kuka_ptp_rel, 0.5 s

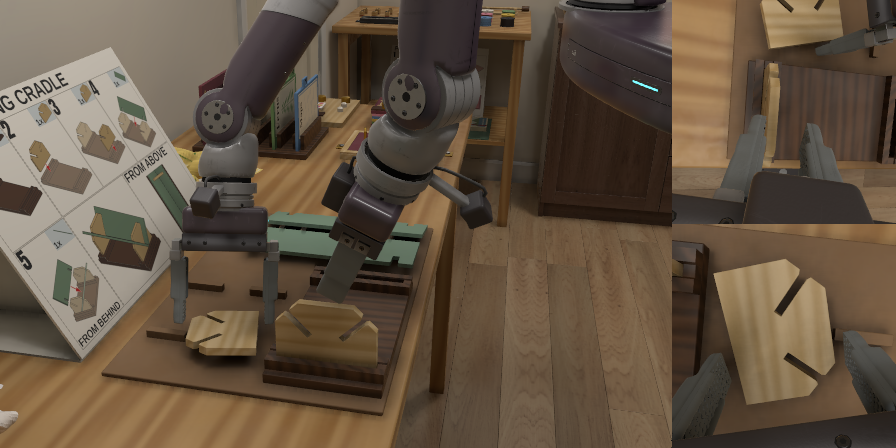R joints -10 84 2 58 36 33 75, 578 -24 34, 8 34 -94, 99 -9 5, 92. L joints -7 53 6 118 -43 -22 25, 460 85 128, 30 -29 -91, -45 -88 13, 30. Torso joints 808. Base. Camera 567 754 487, -14 -90 -41, -99 15 0

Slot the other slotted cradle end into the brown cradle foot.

R: PTP_REL {A1 -0.23, A2 1.45, A3 -0.34, A4 -1.48, A5 -0.31, A6 0.21, A7 0.59}
